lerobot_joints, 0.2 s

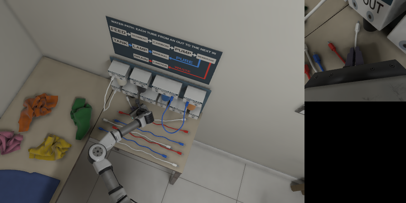R joints -51 96 107 93 130 80 -105, 872 196 19, 42 57 -70, 81 -59 0, 4. Torso joints 548. Base. Camera 302 -85 1535, 39 10 -91, 24 -97 -1
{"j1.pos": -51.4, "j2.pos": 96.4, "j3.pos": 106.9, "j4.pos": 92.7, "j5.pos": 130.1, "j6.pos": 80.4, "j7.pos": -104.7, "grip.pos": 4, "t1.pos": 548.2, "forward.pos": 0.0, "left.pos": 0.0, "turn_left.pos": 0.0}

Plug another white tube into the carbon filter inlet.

{"j1.pos": -50.6, "j2.pos": 96.7, "j3.pos": 106.8, "j4.pos": 91.9, "j5.pos": 128.4, "j6.pos": 83.3, "j7.pos": -106.9, "grip.pos": 0, "t1.pos": 545.1, "forward.pos": 0.0, "left.pos": 0.0, "turn_left.pos": 0.0}
